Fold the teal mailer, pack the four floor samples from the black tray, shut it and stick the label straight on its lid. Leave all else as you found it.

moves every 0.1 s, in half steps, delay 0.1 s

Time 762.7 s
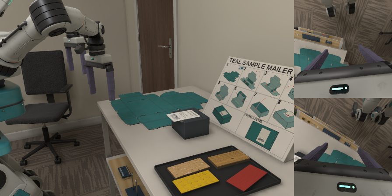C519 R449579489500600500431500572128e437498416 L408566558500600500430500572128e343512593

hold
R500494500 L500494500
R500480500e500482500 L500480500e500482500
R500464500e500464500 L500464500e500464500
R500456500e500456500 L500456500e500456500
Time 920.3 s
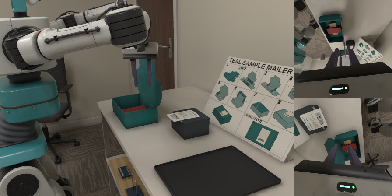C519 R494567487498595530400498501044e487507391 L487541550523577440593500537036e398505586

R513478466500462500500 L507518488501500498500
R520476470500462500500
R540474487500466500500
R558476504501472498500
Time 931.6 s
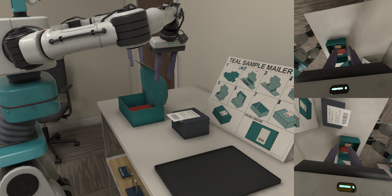C519 R515564488490595529407501464044e491508401 L486564565511595471594499534045e405513582

R508526514 L518526497503502495500
R502532513 L510532492
R498532511 L505534491
R498528508 L504530493
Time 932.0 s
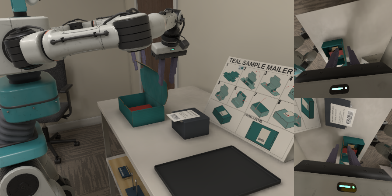C519 R517570491492595530407504464036e491510402 L489570564513595472594496533037e406515581

R499516506 L503516495
hold
hold
R498500499500500500464 L500500500500500500464
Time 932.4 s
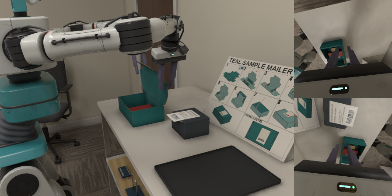C519 R516573492492595530407504464036e491512403 L490573563514595472594496533037e406517581

hold
hold
hold
hold
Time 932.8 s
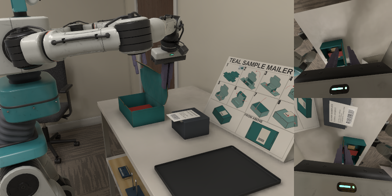C519 R516573492492595530407504464002e491512403 L490573563514595472594496533026e406517581

hold
R500500500500502500500 L498500499500498500500
R497500498501514498500e498490492 L495500497498484499500
R492500498501528498500 L491500495498470499500
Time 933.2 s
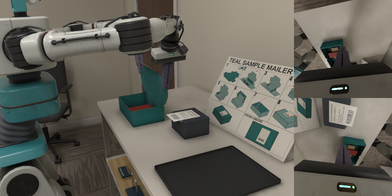C519 R516573492492595530406503466002e491512403 L490574563514595472594496535002e406517581

R489500498501536498500 L491500495499466497500e467494525
R491500499503536499500e496496484 L491502495499464497500
R493500500503534499500e495488485 L496502495498464496500
R494502503504536498500 L498502496498464496500
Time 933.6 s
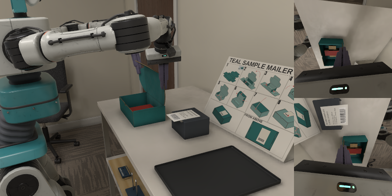C519 R514574492503594533400506494002e490509398 L488574561524594477579494561002e398516588

R495502504504536498500 L499502495499464495500
R497502505505534496500 L501502494499464495500
R496502507505536496500 L502502492500464493500
R498502508505536496500 L502504492498464492500
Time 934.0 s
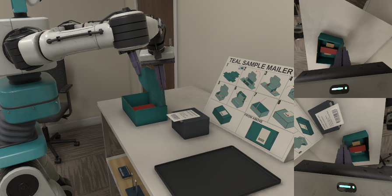C519 R513574493514593534402508518002e489509396 L488574560532593484562492578002e394516590

R498504511507534495500 L504504493498466492500
R498506511507534495500 L507504492498466492500
R498504511509534493500 L508504491497466489500
R500506512509534493500 L508506491498466487500
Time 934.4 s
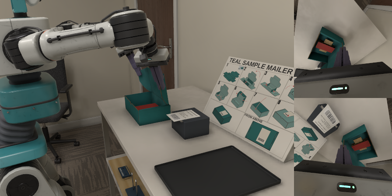C519 R513575495529590533412511547002e490508398 L489575558543590494536489593002e391516592

R499508513510534494500 L508506491498466487500
R499508513511532493500e506498522 L508508491498466487500
R500508512511532493500 L509508489496468486500
R500510512511532493500 L509508489496468486500
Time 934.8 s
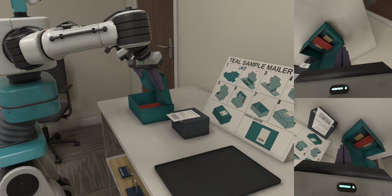C519 R513576497540586531425512565002e491508401 L490576557550586503513489598002e391517592

R499512513514532492500 L509510489496468484500
R499512513515530490500 L511510490497468482500
R499514513515530490500 L511510490495470481500
R501514514517530491500 L511510490495470481500
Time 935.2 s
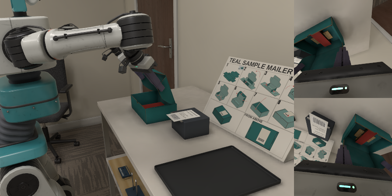C519 R512578500553580528444509582002e492510408 L492579554558580514488492599002e393520591

R499514513517528491500e504516537 L509512489495470481500e515520490
R499514513519528491500 L509512489493472480500
R499516513520526489500 L506514490494474478500
R498518511520522486500 L505516491498478476500
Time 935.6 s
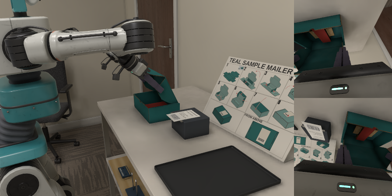C519 R512581503566571524464501593002e493514416 L494581552565572524465500594002e396525588

R495524504518512478500 L501520494503488471500
R493530500514504471500 L495526497509496468500
R490532497514500469500e496542527 L492530498512500468500e486548496
R489534496514500469500 L490530497512500468500
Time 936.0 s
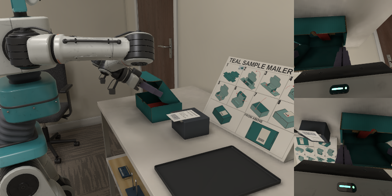C519 R511586504582551527471495596002e493525425 L493587551579551533459506591002e395537587

R489534496511500469500 L490530497512500468500
R490532497510500471500 L493528496513500470500
R495522497507498483500 L498516496508500482500
R497510498
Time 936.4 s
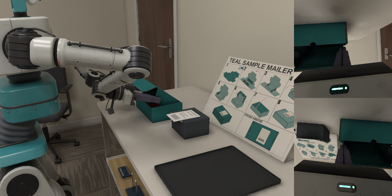C519 R509592503590530531470493595002e490535431 L491593550588531536460507591002e392549584

R498504499
R498504499499500502500
hold
hold
